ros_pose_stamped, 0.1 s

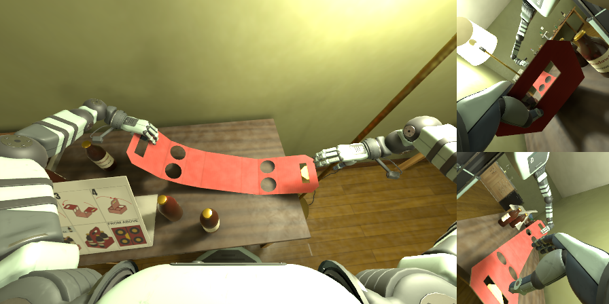R 421 -335 184, 2 44 -90, -6 90 44, 77, tips 13 -5 104, 17 83 105, 3 87 105, -11 87 102. L 524 276 181, -6 -39 -92, 16 91 -39, 0, tips 13 -32 103, 18 -41 105, 4 -41 103, -11 -39 101. Base. Head 0 57. Camera 124 0 735, 54 0 -84, 0 -100 0
right_pose: {position: {x: 0.4212, y: -0.3347, z: 0.1841}, orientation: {x: -0.028, y: 0.973, z: 0.227, w: 0.018}}
right_gripper: {position: 0.0770}
right_thumb: {thumb_x: 0.0129, thumb_y: -0.0046, thumb_z: 0.1040}
right_index: {index_x: 0.0174, index_y: 0.0830, index_z: 0.1048}
right_middle: {middle_x: 0.0032, middle_y: 0.0871, middle_z: 0.1051}
right_ring: {ring_x: -0.0106, ring_y: 0.0874, ring_z: 0.1020}
left_pose: {position: {x: 0.5244, y: 0.2761, z: 0.1812}, orientation: {x: -0.086, y: -0.976, z: 0.199, w: 0.011}}
left_gripper: {position: 0.0000}
left_thumb: {thumb_x: 0.0126, thumb_y: -0.0322, thumb_z: 0.1033}
left_index: {index_x: 0.0175, index_y: -0.0411, index_z: 0.1050}
left_middle: {middle_x: 0.0044, middle_y: -0.0405, middle_z: 0.1031}
left_ring: {ring_x: -0.0107, ring_y: -0.0389, ring_z: 0.1012}
base: {forward: 0.0000, left: 0.0000, turn_left: 0.000}
head: {pan: -0.001, tilt: 0.999}

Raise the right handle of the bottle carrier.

right_pose: {position: {x: 0.4225, y: -0.3475, z: 0.1493}, orientation: {x: -0.023, y: 0.956, z: 0.290, w: 0.025}}
right_gripper: {position: 0.0575}
right_thumb: {thumb_x: 0.0129, thumb_y: 0.0064, thumb_z: 0.1040}
right_index: {index_x: 0.0174, index_y: 0.0720, index_z: 0.1048}
right_middle: {middle_x: 0.0032, middle_y: 0.0771, middle_z: 0.1051}
right_ring: {ring_x: -0.0106, ring_y: 0.0774, ring_z: 0.1020}
left_pose: {position: {x: 0.5247, y: 0.2760, z: 0.1810}, orientation: {x: -0.085, y: -0.976, z: 0.198, w: 0.011}}
left_thumb: {thumb_x: 0.0155, thumb_y: -0.0622, thumb_z: 0.0863}
left_index: {index_x: 0.0156, index_y: -0.0200, index_z: 0.0928}
left_middle: {middle_x: 0.0043, middle_y: -0.0345, middle_z: 0.0995}
left_ring: {ring_x: -0.0096, ring_y: -0.0350, ring_z: 0.0991}
base: {forward: 0.0000, left: 0.0001, turn_left: 0.000}
